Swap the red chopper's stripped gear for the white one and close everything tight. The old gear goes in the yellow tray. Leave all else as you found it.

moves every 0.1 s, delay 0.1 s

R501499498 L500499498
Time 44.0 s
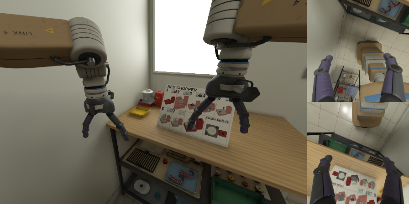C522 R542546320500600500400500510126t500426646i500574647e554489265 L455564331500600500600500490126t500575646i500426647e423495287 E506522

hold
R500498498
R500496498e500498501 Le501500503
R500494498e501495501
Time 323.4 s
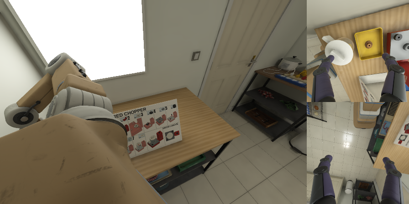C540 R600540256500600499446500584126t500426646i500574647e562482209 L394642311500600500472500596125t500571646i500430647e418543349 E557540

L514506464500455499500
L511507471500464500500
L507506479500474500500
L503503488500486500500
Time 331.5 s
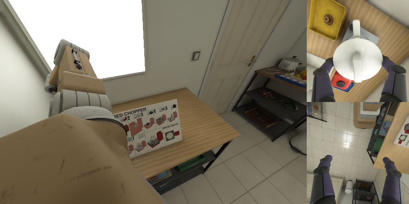C540 R600540256500600499446500584126t500426646i500574647e563482208 L385642367500600500423500563093t500555646i500446647e425533353 E557540

L500503499
L500503499
L500504498
L500504498
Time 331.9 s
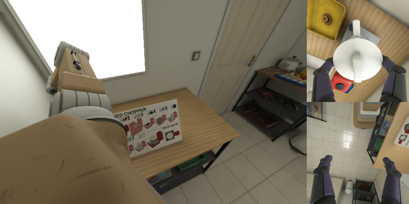C540 R600540256500600500446500584126t500426646i500574647e563482208 L385644367500600500423500563093t500555646i500446647e424535353 E557540

L500503498
L499503498
L500503498
L500503499
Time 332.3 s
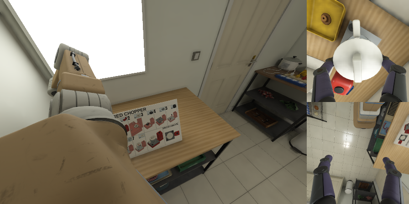C540 R600540256500600499446500584126t500426646i500574647e563482208 L385646367500600500423500563093t500555646i500446647e423537352 E557540

L500503499
L500503498
L500503498
L500503499
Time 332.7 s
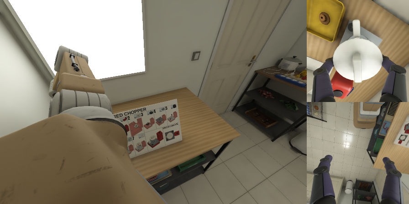C540 R600540256500600499446500584126t500426646i500574647e563482208 L385649367500600500423500563093t500555646i500446647e423538352 E557540

L500503499
L500503498
L500504498
L500504498
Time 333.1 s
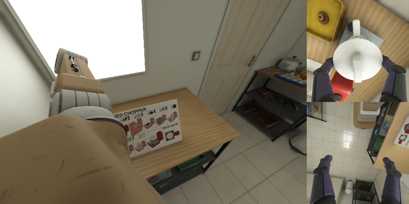C540 R600540256500600499446500584126t500426646i500574647e563482208 L385651367500600500423500563093t500555646i500446647e422540352 E557540

L500503499
L500503499
hold
L500497498
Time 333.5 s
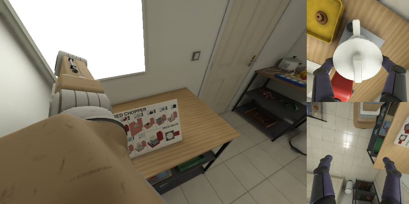C540 R600540256500600500446500584126t500426646i500574647e563482208 L385653367500600500423500563093t500555646i500446647e421542351 E557540

hold
L501498499
hold
hold
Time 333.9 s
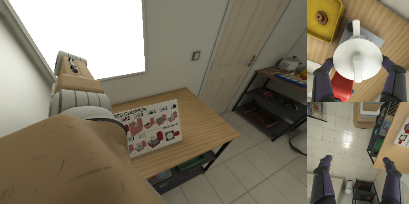C540 R600540256500600499446500584126t500426646i500574647e563482208 L385653367500600500423501563093t500555646i500446647e421541351 E557540

hold
L501498498500508500500
L501498498501516500500
L501498499501519500500
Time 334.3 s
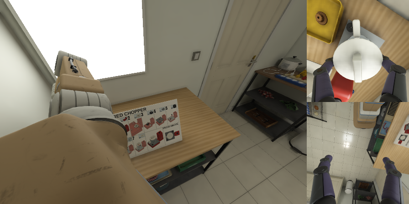C540 R600540256500600500446500584126t500426646i500574647e563482208 L385653367501600499426501567093t500556646i500446647e421541351 E557540

L501498499501520500500
L501498499501520500500
L501498499501520500500
L501498499501520500500
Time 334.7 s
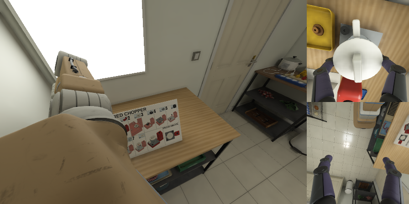C540 R600540256500600500446500584126t500426646i500574647e563482208 L385653367501600500447501585093t500555646i500446647e421542351 E557540

L501498499501518500500
L501498499501512500500
hold
L500498498500500500500
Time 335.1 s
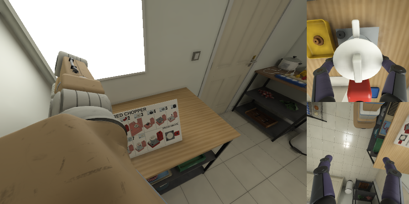C540 R600540256500600499446500584126t500426646i500574647e563482208 L385653367501600499467501594093t500555646i500446647e421542351 E557540

hold
hold
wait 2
Lt500471498i500545493
Lt500486501i500522500
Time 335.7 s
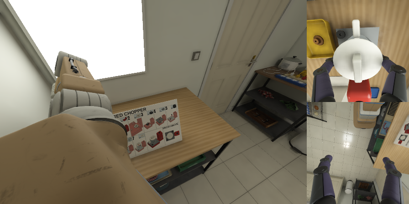C540 R600540255500600499446500584126t500426646i500574647e563482208 L385653367501600499466501594095t500557646i500445647e421542351 E557540

Lt500501500i500499500
Lt500502500i500498500
Lt500504500i500496500
Lt500509500i500490500
Lt500509500
Lt500505500i500495500
Lt500499500
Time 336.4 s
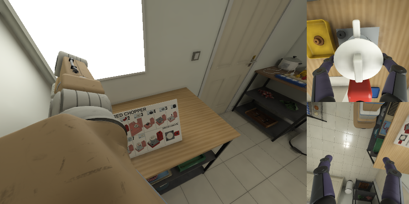C540 R600540256500600500446500584126t500426646i500574647e563482208 L385653367501600499467501594113t500566646i500436647e421542351 E557540

Lt500498500
hold
L508498502
L522497506
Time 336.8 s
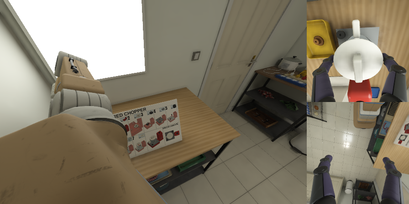C540 R600540256500600499446500584126t500426646i500574647e563482209 L385653367501600499467501594114t500566646i500435647e421542351 E557540

L532496509
L536496510
L537496511
L537496511
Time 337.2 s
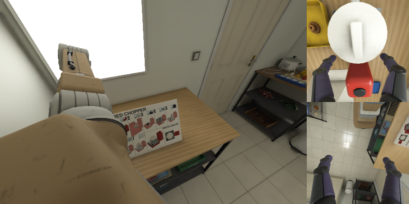C540 R600540256500600499446500584126t500426646i500574647e562482208 L399652372501600500467501594114t500566646i500435647e425535353 E557540

L534496510
L530496509
L520497506
L509497502
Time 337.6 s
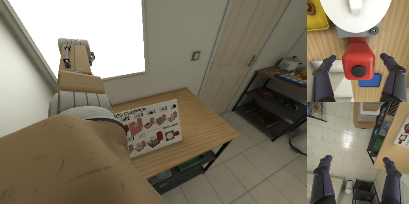C540 R600540256500600499446500584126t500426646i500574647e562482208 L413651376501600500467501594114t500566646i500435647e429530355 E557540

hold
hold
L499499498
hold
Lt500499500
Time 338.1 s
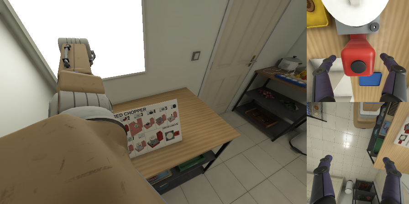C540 R600540256500600499446500584126t500426646i500574647e562482208 L414651377501600499467501594114t500566646i500435647e430530355 E557540

Lt500495500i500504499
hold
Li500504500
Lt500498500i500505500
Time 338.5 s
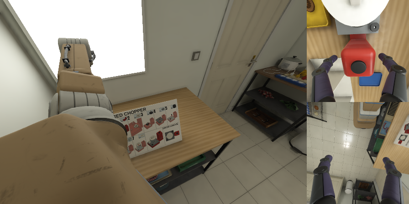C540 R600540256500600499446500584126t500426646i500574647e562482208 L414651377501600499467501594105t500561646i500439646e429530355 E557540

Lt500498500i500505500
Lt500498500i500505500
Lt500497500i500505500
Lt500497500i500505500
Lt500497500i500505500
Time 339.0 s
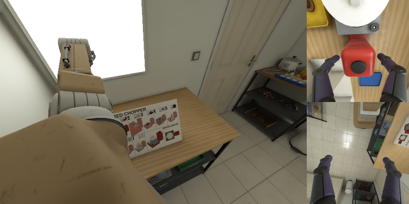C540 R600540256500600499446500584126t500426646i500574647e562482208 L414651377501600499467501594096t500558646i500445647e429530355 E557540

Lt500497500i500505500
Lt500497500i500505500
Lt500496500i500505500
Lt500496500i500505500
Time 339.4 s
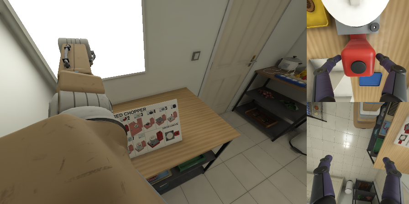C540 R600540256500600499446500584126t500426646i500574647e562482208 L414651377501600499467501594087t500554646i500451646e429530355 E557540

Lt500496500i500505500
Lt500496500i500505500
Lt500496500i500505500
Lt500496500i500505500
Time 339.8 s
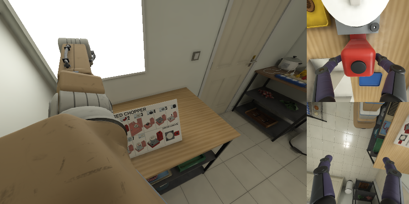C540 R600540256500600499446500584126t500426646i500574647e562482208 L414651377501600499467501594076t500549646i500457646e429530355 E557540

Lt500497500i500505500
Lt500497500i500505500
Lt500496500i500499500
Lt500495500i500499500
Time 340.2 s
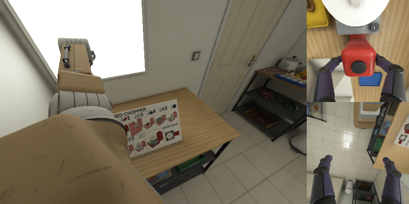C540 R600540256500600500446500584126t500426646i500574647e562482208 L414651377501600499467501594068t500545646i500460647e429530355 E557540

Lt500494500i500510499
Lt500484498i500528494
Lt500474495i500541487
Lt500472494i500542486
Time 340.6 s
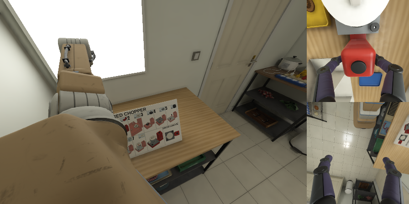C540 R600540256500600499446500584126t500426646i500574647e562482208 L414651377501600499467501594064t500543646i500462646e429530355 E557540

Lt500470493i500543485
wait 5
L499497499
hold
hold
L499495499
L497494500
L493494502
L488494502
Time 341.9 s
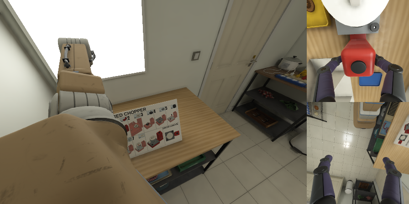C540 R600540255500600499446500584126t500426646i500574647e562482208 L413651377501600499467501594063t500542646i500462646e429530355 E557540

L484494503
L481495504
L480496504500500501500
L480496504
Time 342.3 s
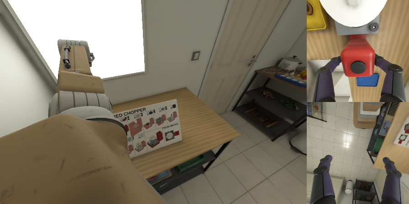C540 R600540255500600500446500584126t500426646i500574647e562482208 L409651379502600499466501594063t500541646i500461646e428532354 E557540

L481496504501500501500
L481496504
L482495504
L481495504500501501500
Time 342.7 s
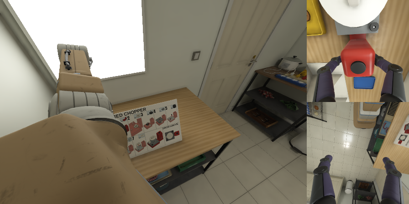C540 R600540255500600499446500584126t500426646i500574647e562482208 L402651381502600499465501594063t500541646i500461646e426535353 E557540

L481495504500500501500
L481495504
L483496504
L485496503
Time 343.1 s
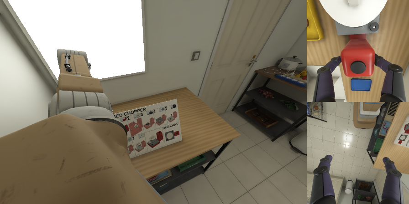C540 R600540255500600499446500584126t500426646i500574647e562482208 L396651383502600499464502593063t500541646i500461647e423539352 E557540

L488497501501501501500
L492498500
L495498499
hold
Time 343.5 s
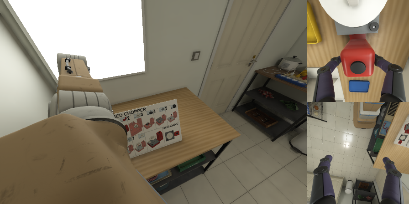C540 R600540255500600500446500584126t500426646i500574647e562482208 L392651385502600499463501593063t500541646i500461647e422542352 E557540

hold
L499498499500500500500
hold
hold
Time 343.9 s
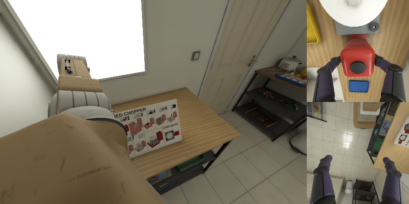C540 R599540256500600499446500584126t500426646i500574647e562482208 L393651385502600499463502593063t500541646i500461647e422543352 E557540

hold
L500498498500500500500
hold
hold
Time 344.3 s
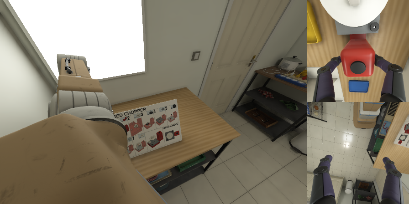C540 R600540256500600499446500584126t500426646i500574647e562482209 L393651385502600499462502593063t500541646i500461647e422542352 E557540

hold
L498498499t500480497i500532492
L496498499501501501500t500494499i500510499
L496498499501502501500t500501500i500499500
L496497498t500504500i500498500
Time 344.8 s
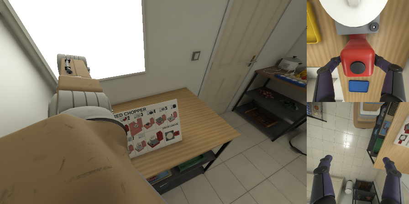C540 R600540256500600499446500584126t500426646i500574647e562482209 L393651385502600499463501593064t500541646i500460647e422542352 E557540

L497492498t500506500i500496500
L498486498t500517500i500483500
L500481498t500516500i500478499
L501479498i500485499
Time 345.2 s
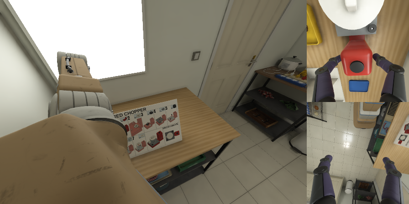C540 R600540256500600499446500584126t500426646i500574647e562482208 L392649385501600500464501593080t500549646i500452647e423540352 E557540

L500476498i500496499
L500475498
L500474495
L501473490
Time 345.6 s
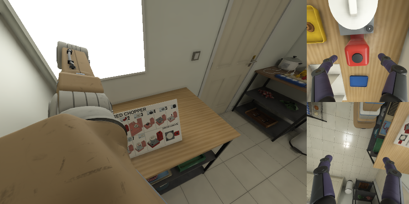C540 R600540256500600499446500584126t500426646i500574647e562482208 L392640385501600500464500593104t500560646i500439646e425533353 E557540

L503479479
L504487469
L505494460
L506498455
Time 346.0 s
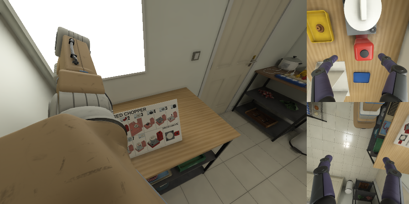C540 R600540255500600499446500584126t500426646i500574647e562482208 L393631377501600500464500593104t500560646i500440646e429524354 E557540

L506501454
L506502456
L504502464
L503501475
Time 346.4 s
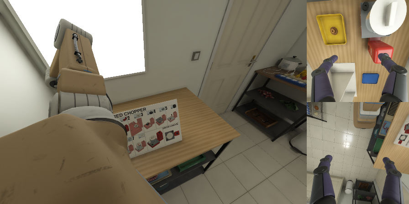C540 R600540256500600499446500584126t500426646i500574647e562482209 L395632359501600500464500593104t500560646i500440646e432520354 E557540

L502500486499500500500
L501499492
hold
hold
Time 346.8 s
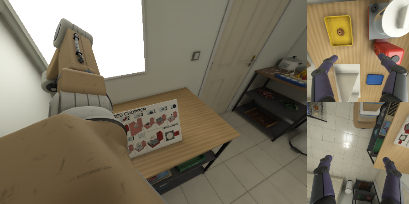C540 R600540256500600499446500584126t500426646i500574647e562482209 L397633352501600500464501593104t500560646i500440646e432520354 E557540

hold
hold
hold
hold
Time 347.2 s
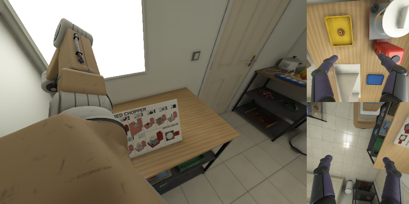C540 R600540256500600499446500584126t500426646i500574647e562482209 L397633352501600499464501593104t500560646i500440646e432520354 E557540

hold
hold
hold
hold
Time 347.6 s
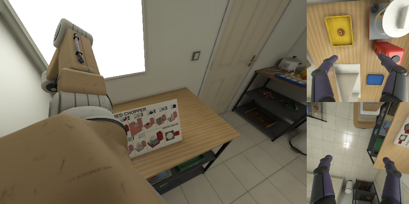C540 R600540256500600499446500584126t500426646i500574647e562482209 L397633352501600499464501593104t500560646i500440646e432520354 E557540

done
